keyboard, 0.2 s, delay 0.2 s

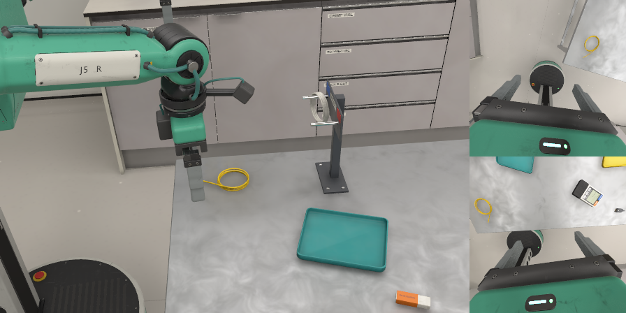R -94 517 673, 1 100 1, 16 1 -99, 110. L -187 473 1219, 0 100 0, 16 0 -99, 110. Camera 1698, -3 59 81, 100 5 0

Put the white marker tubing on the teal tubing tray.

R> d8 f20 s6 i3 l3
